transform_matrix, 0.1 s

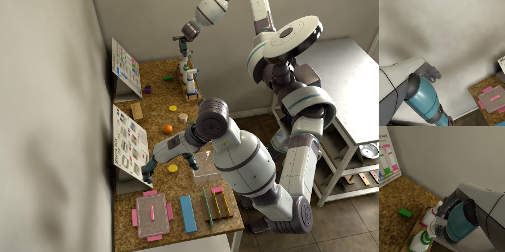R 404 -705 277, 1 -2 -100, -1 -100 2, 16, tips 21 39 153, 35 73 155, 9 76 154. L 663 448 634, 0 0 -100, -100 0 0, 119, tips 21 14 152, 30 -130 154, 6 -130 154. Base. Camera 703 981 1398, -12 -67 -73, -98 21 -3
right matrix: 1.000 -0.010 0.005 0.404 -0.010 -1.000 -0.021 -0.705 0.005 0.021 -1.000 0.277; gripper: 0.016; thumb: 0.021 0.039 0.153; index: 0.035 0.073 0.155; middle: 0.009 0.076 0.154
left matrix: -0.001 -1.000 -0.001 0.663 -1.000 0.001 -0.001 0.448 0.001 0.001 -1.000 0.634; gripper: 0.119; thumb: 0.021 0.014 0.152; index: 0.030 -0.130 0.154; middle: 0.006 -0.130 0.154
base: 0.000 0.000 0.000

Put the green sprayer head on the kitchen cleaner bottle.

right matrix: 1.000 0.005 -0.003 0.396 0.005 -1.000 -0.022 -0.698 -0.003 0.022 -1.000 0.268; gripper: 0.001; thumb: 0.026 0.074 0.138; index: 0.031 0.054 0.148; middle: 0.008 0.060 0.146
left matrix: -0.001 -1.000 -0.002 0.664 -1.000 0.001 0.001 0.447 -0.001 0.002 -1.000 0.634
